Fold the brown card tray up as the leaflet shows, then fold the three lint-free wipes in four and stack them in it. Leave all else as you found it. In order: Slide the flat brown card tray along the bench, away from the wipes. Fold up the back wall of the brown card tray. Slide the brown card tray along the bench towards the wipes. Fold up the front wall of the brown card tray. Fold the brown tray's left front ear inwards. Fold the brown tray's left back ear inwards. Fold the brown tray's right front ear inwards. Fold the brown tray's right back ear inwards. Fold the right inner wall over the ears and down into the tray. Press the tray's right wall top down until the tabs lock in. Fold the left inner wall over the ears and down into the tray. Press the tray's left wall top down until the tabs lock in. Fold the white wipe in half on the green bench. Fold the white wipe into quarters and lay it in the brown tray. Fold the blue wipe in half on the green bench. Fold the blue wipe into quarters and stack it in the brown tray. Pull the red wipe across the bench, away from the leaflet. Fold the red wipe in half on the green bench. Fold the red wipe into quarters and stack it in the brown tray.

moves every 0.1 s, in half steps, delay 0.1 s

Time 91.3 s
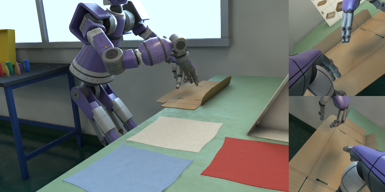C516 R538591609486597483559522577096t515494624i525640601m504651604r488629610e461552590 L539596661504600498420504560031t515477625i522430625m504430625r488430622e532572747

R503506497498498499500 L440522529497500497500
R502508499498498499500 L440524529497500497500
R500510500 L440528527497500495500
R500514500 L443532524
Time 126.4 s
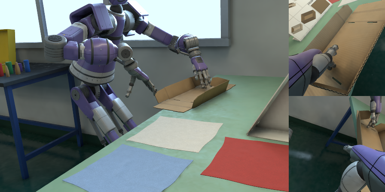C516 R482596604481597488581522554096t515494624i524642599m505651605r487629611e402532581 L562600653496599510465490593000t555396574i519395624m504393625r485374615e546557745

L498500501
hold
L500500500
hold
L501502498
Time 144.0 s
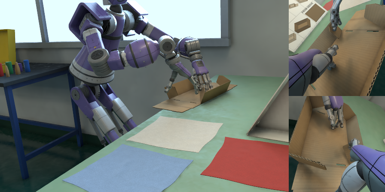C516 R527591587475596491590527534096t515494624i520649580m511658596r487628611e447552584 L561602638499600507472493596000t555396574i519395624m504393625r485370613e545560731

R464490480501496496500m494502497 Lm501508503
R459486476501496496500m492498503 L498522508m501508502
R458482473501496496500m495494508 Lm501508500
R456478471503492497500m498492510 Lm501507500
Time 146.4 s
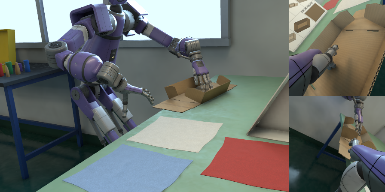C516 R478603563507600507573490567096t515494624i520649580m505651604r487628611e403539583 L561602638499600507472493596000t555396574i519395624m504393624r485370613e545560731

R495530496503496497500 Lm501506504
R499516498 Lm501507504
Lm501507503
Lm501507502
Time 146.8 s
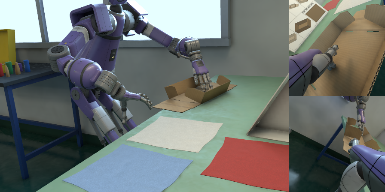C516 R477608563510599509571487569096t515494624i520649580m505651604r487628611e404544584 L561602638499600506472494596000t555396574i519395624m504393626r485370613e545560731

L498522508m500508500
Rt500499500i500500501 Lm500506500
Rt500494498i500497506m500498501 Lm500505499
Rt500484494i501492515m500493504r500500498 Lm500507500
Rt499477488i501484522m499488504r500503495 Lm500508501
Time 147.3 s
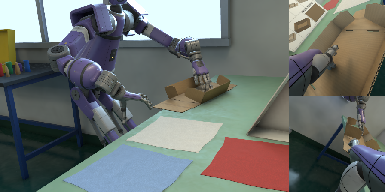C516 R477608563509599509572487569096t515492624i520649582m505651605r487628611e404544584 L561602638499600507472493596000t555396574i519395624m504393624r485370613e545560731

Rt498477485i501487517m499484502r500501496 Lm500509504
Rt497485488i500489512m500491499r500503495 Lm500506504
Rt500493493m500496499r500501497
Rt502498497m500497500 Lm501506504
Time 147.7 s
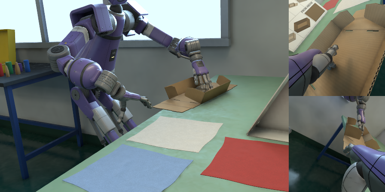C516 R477608563509599509572487569096t513466609i521633604m504633609r487630606e404544584 L561602638499600507472493596000t555396574i519395624m504393624r485370613e545560731

Rm500497500
R502504501502500499500 Lm501507504
R504508501 Lm501508503
R508514500503500497500 Lm501508501
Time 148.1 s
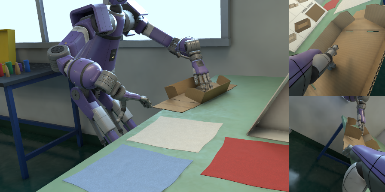C516 R477608563510599509571486569096t515464606i521630607m504631608r487631604e405544584 L561602638499600507472493596000t555396574i519395624m504393626r485370613e545559731

R510520501505500495500 Lm500507500
R512524501508498492500 Lm500505499
R513526504508498492500 Lm500506500
R515528506508498492500 Lm500507501
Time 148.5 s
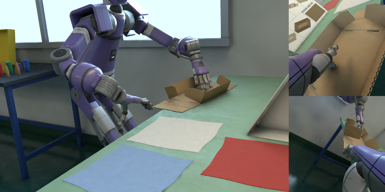C516 R479612563513598514571481568096t515464606i521630607m504631608r487631604e407548585 L561602638499600507472493596000t555396574i519395624m504393625r485370613e545560731

R514530508507498491500 Lm500509502
R514530508507498491500 Lm500508504
R512532508507498491500 L498520508m500506504
R514532510508498494500 Lm500506504
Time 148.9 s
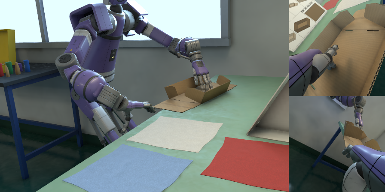C516 R482618565519596519568473568096t515464606i521630607m504631608r487631604e412554587 L561602638499600507472493596000t555396574i519395624m504392624r485370613e545560731

R516526511508498494500 Lm500506504
R519518514505498495500 Lm500507504
R522508519503500497500e504504501 Lm501508503
R523502523 Lm501508501
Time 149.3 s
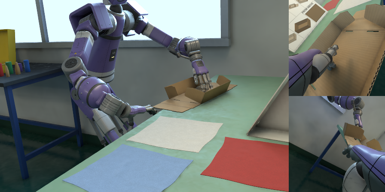C516 R485623568524594525565466567096t515464606i521630607m504631608r487631604e418559588 L561602638499600506472494596000t555396574i519395624m504393626r485370613e545560731

R521498521 L500522508m501507500
R518494518 Lm501505499
R509482511 Lm501506500
R505470505 Lm500507501
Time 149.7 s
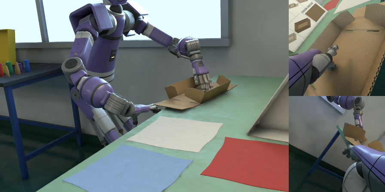C516 R489622572524594525566465567096t515464606i521630607m504630608r487631604e417559589 L561602638499600507472493596000t555396574i519395624m504393624r485370613e545560731

R502464501499500502500 Lm499509503
R502466499 L498520508m499508504
R502466499498500501500 L498520508m499506504
R502468501 Lm499506504
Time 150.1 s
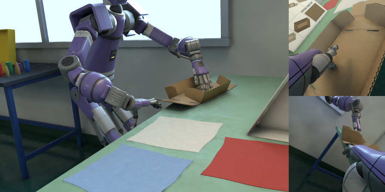C516 R490616573523594524566466567096t515464606i521630607m504630608r487631604e414556587 L561602638499600507472493596000t555396574i519395624m504393624r485370613e545560731

R501468502 Lm499506504
R503468503499500502500 Lm500507503
R507468504
R509470505498500501500 Lm501507501
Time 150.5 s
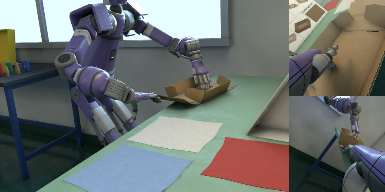C516 R490609573523595523566468568096t515464606i521630607m504630609r487631604e411553586 L561602638499600506472493596000t555396574i519395624m503393626r485370613e545560731

R511470505 L500522508m501507500
R513470504499500502500m500502499 Lm501506500
R518472501499500502500 Lm501507500
R520474502 Lm500508501
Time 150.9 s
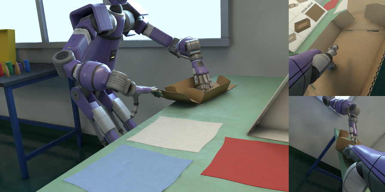C516 R492603574521595522567470568096t515464606i521630607m504630609r487631604e409550585 L561602638499600507472493596000t555396574i519395624m504393624r485370613e545560731

R520474504498500501500 Lm500509502
R519474505497500503500 L498520508m499508504
R521474506m499502498 Lm499506504
R523476507499500502500 Lm499506504
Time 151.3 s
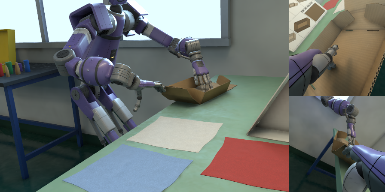C516 R495597575520596520567472569096t515464606i521630607m505630609r487631604e411549584 L561602638499600507472493596000t555396574i519395624m504393624r485370613e545560731

R524478509498500501500 Lm499506504
R523480508497500503500e510490493
R523480507 Lm500507503
R521482506499500502500 Lm501507502
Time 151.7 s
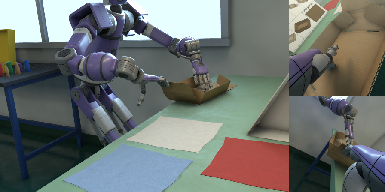C516 R500592577518597518567474569096t515464606i521630607m504631607r487631604e413547583 L561602638499600506472493596000t555396574i519395624m504393626r485370613e545560731

R519488507m499501500 L500522508m501507500
R513492506 Lm501506500
R508498502 Lm501505499
Lm500507500
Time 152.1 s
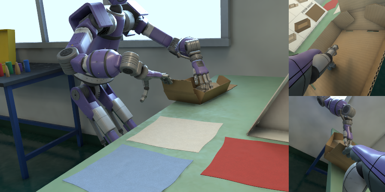C516 R503589578517597518568475569096t515464606i521630607m504631608r487631604e416547582 L561602638499600507472493596000t555396574i519395624m504393625r485370613e545560731

Lm500508502
L498518506m499508504
L498520508m499506504
Rm501500500 Lm499506504
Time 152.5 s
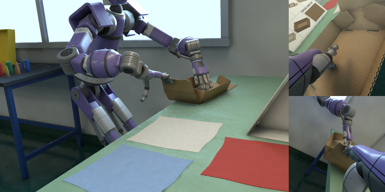C516 R503589578518597518568475569096t515464606i521630607m503631608r487631604e416547582 L561602638499600507472493596000t555396574i519395624m504393624r485370613e545560731

Rm501500500 Lm499506504
hold
R506498502t500503504i500496504m500496504r500496504 L500522508m500507503
R513490506500498500500t500509508i500490508m500490508r500490508
R522486510501496498500t500511509i500487510m500488510r500488510 L500522508m501507501
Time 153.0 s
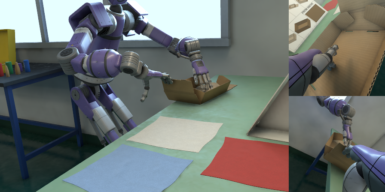C516 R503589578518597518568475569096t515465607i521629608m504630609r487630605e416547582 L561602638499600506472494596000t555396574i519395624m503393626r485370613e545560731

R526486511503496497500t500510507i500487509m500488509r500488509 Lm501508500
R526488511505498495500t500507504i500488508m500488508r500488508 Lm501507500
R525488513508500494500t500505503i500489507m500489506r500488507 Lm501508500
R529490514508500492500t500504502i500495503m500495503r500494503
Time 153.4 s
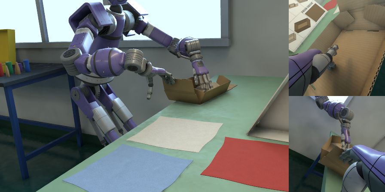C516 R508586580519596520566472570096t515477617i521614620m504613622r487615617e420549582 L561602638499600507472493596000t555396574i519395624m504393624r485370613e545560731

R531492515508500492500t500504502i500495502m500498501r500496502 Lm500509503
R533492516508500492500t500507504 L498520508m500507504
R532492517506500493500t500503501i500498501m500499501 Lm499506504
R532492517505500495500t500513503i500494502m500496501 Lm499506504
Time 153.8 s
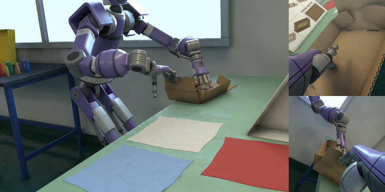C516 R514584584525593526564464568096t515483620i520602625m504606625r487607621e424551583 L561602638499600507472493596000t555396574i519395624m504393624r485370613e545560731

R533492516t500501501i501504499m499501500 Lm499506504
R533494516t500500501m499503499 Lm500507504
R530496513 Lm500507503
R528498512i500503499r500501500 L500522508m500507501
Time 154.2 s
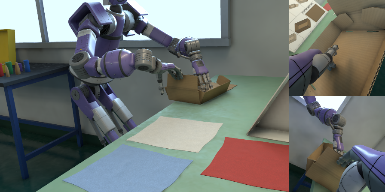C516 R520582587527592529563461567096t515487623i521603625m504604626r487606622e429553583 L561602638499600506472494596000t555396574i519395624m504393626r485370613e545560731

R523502508 Lm500507500
R523502508i499502499m500501500 Lm500504499
R519502507i499502499 Lm501505499
R515502504 L498520508m501506500
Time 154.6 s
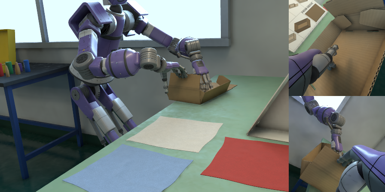C516 R525582589527592529563461567096t515487623i521605624m504606625r487607622e433554584 L561602638499600507472493596000t555396574i519395624m504393625r485370613e545560731

Ri500502499 Lm500508502
R504502501 Lm500506504
L498520506
Rm500503500 Lm500506504
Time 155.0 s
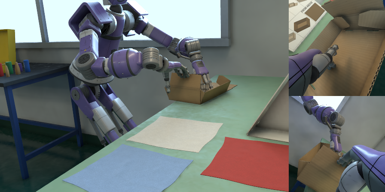C516 R527582590527592529563461567096t515487623i520602625m504605625r487607622e434555584 L561602638498600507472493596000t555396574i519395624m504392623r485370613e545560731

L498522508m500506504
Lm500506504
hold
Rm500503499
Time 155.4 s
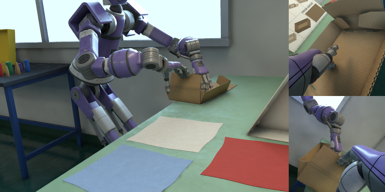C516 R527582590527592529563461567096t515487623i520602625m504605626r487607622e434555584 L561602638499600506472494596000t555396574i519395624m504393626r485370613e545560731

R504502501t500504501i501499500m500498499r500496500 L500522508m501506502
R511500505t500509502i501493500m500492500r500490500 Lm501506501
R516500509500502500500t500511501i500492499m500488500r500489500 Lm501506500
R516502511501502498500t500512500i500493498m500487500r500489500 L498522508m500505499
R515504513502500499500t499511500i500492499m500488500r500489500
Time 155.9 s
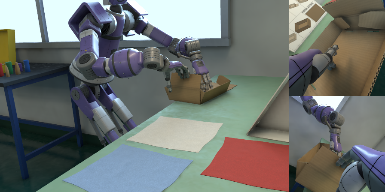C516 R529582591527592528563461567081t516498625i521592626m504595625r487596622e435555585 L561602638499600507472493596000t555396574i519395624m505393625r485370613e545560731

R515504515t499511500m500495500r500489500 Lm499507501
R515506515502500499500t500506500i500494500m500495500r500496500e506502502 Lm499508503
R515508515t500504500i500497500m500497500r500496500 Lm499506504
R515510515502500499500t500503500i500496500r500498500 L498520508
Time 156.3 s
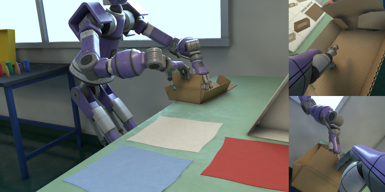C516 R531582594528591530563458566060t515509624i521584625m504585625r487586622e437556585 L561602638498600507472493596000t555396574i519395624m504393624r485370613e545560731

R516512517503500497500t500511499i500494500m500496500 Lm500506504
R517514515t500500499i500502501m500500501 Lm501506504
R515514515501500498500t500497500
R513516512502500499500i500507500 Lm502507503
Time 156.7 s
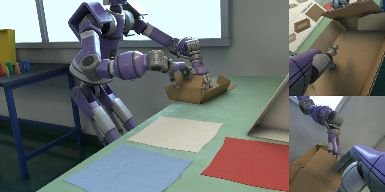C516 R534583597530590532562456565049t515516624i521578625m504581625r487584622e438557586 L561602638499600507472493596000t555396574i519395624m503393626r485370613e545560731

R512516510m500502500 Lm502507502
R510516507502500499500i501506500m500502500 Lm502507500
R509516507502500499500i500505500 L498522508m501506500
R507516506502500499500m500502500 Lm501505499
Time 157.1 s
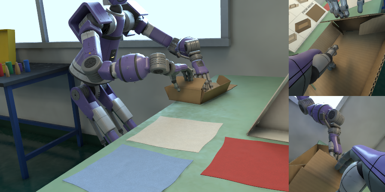C516 R536586599531589533561454565058t515510624i521583625m504583625r487584622e439559588 L561602638499600506472494596000t555396574i519395624m505393626r485370613e545560731

R505516504501500498500i500502500 Lm500507500
R506516502501500498500i500498500m499503500 Lm500508502
R504516501i500497500 Lm499508504
R504512501502500501500i500497500 L498520506m499506504
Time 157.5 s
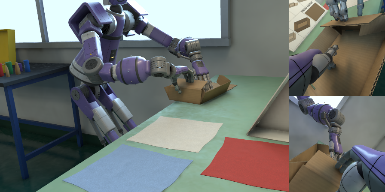C516 R537588600533588535560452564060t515510624i521586625m504583625r487584622e440561589 L561602638499600507472493596000t555396574i519395624m504392623r485370613e545560731

R504510501m499502501 Lm499506504
Lm500506504
Ri500499500m500502502
Lm501506503
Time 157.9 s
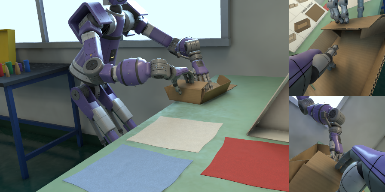C516 R537589601534587536560451563059t515510624i521584625m504584624r487584622e440562590 L561602638499600507472493596000t555396574i519395624m503393626r485370613e545560731

Lm501506502
L500522508m501506501
Lm501505500
Lm501505499
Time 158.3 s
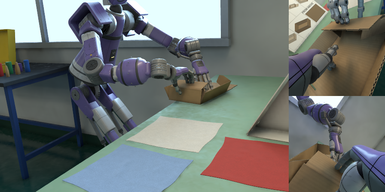C516 R537589600534587536560451563059t515510624i521583625m504584625r487584622e440562590 L561602638499600507472493596000t555396574i519395624m504393626r485370613e545560731

Rm500501501
R501506498 Lm501507501
R499506496 Lm500508503
R496506493m499501501 L498520508m500506504
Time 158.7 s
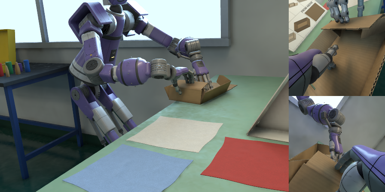C516 R537589600534587536560451563059t515510624i521583625m504584626r487584622e440562590 L561602638499600507472493596000t555396574i519395624m505393623r485370613e545560731

R493504490 Lm499506504
R491504487 Lm499506504
R490504485m500497500 Lm499506504
R488506484m500495499 Lm499507504
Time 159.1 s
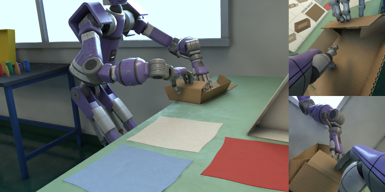C516 R535589599534587536560451564061t515510624i521583625m503588626r487584622e439561589 L561602638499600507472493596000t555396574i519395624m504393625r485370613e545560731

R488504484m500494499 Lm499507503
R488506484 Lm499507501
R490506485m501495500 L500522508m500507500
R492506485 Lm500505499
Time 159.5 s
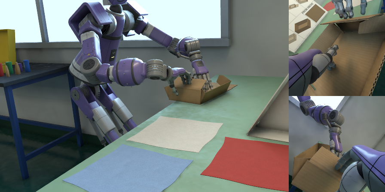C516 R533589596534587536560451563059t515510624i521583625m503585625r487584622e438561589 L561602638499600506472494596000t555396574i519395624m503393626r485370613e545560731

R493504488m501496500 Lm501506500
R494504492 Lm501507501
Rm500501500 L498520506m501509503
R499504498i500498500m500503500 Lm501508504
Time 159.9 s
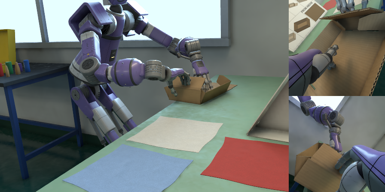C516 R531589594533587536560451563058t515510624i521585625m504581625r487584622e437560588 L561602638498600507472493596000t555396574i519395624m504392623r485370613e545560731

Lm501506504
Ri500497500
Lm500506504
hold
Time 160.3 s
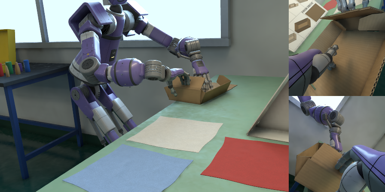C516 R531589594533587536560451563059t515510624i521584625m504583625r487584622e437560588 L561602638499600507472493596000t555396574i519395624m504393625r485370613e545560731

Ri500498501
Lm500506501
Lm500506500
Rt500496500i500503500m500504500r500504500 L498522508m500503499
R501500498t500491500i501510500m500510500r500510500 Lm500504499
